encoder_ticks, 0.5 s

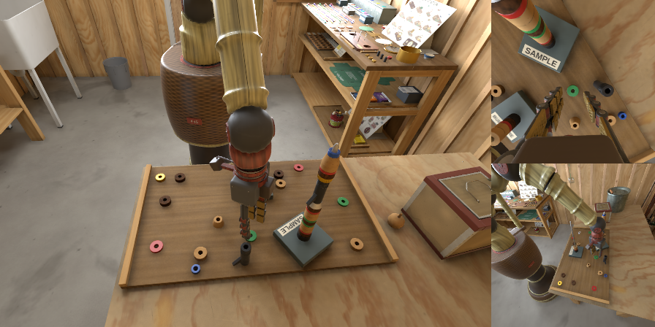R joints -24 44 16 78 5 40 -54, 657 303 75, 1 7 -100, 97 -26 0, 46. Torso joints 266. Camera 1019 332 622, -72 -10 -69, -18 98 4
1769,2548,2228,2935,2104,2499,1429,46,266

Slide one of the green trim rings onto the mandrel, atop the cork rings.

1767,2578,2237,2921,2102,2474,1489,46,266
